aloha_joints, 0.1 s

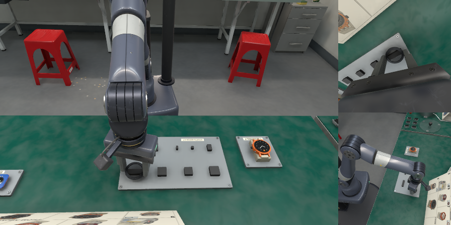R joints 5 33 71 0 77 -162, 549 -46 31, -1 0 -100, -40 -92 1, 50. Torso joints 284. Camera 861 -35 513, -71 16 -68, 19 98 4
[0.091, 0.573, 1.231, -0.005, 1.347, -2.822, 0.45, 0.284]

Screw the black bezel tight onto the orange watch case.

[0.092, 0.569, 1.224, -0.006, 1.358, -2.823, 0.41, 0.284]
